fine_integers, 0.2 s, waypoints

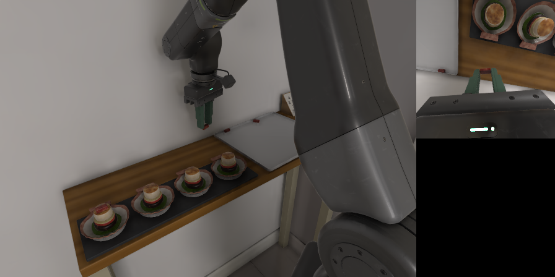R 527 -250 121, 7 -1 -100, 5 100 0, 23. Base. Camera 104 265 443, 54 -68 -49, -80 -60 -6
52688,-24982,12059,816,30725,-91,2324,0,0,0

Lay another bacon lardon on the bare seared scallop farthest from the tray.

52173,-19904,12077,1621,30707,-110,2281,3,67,1
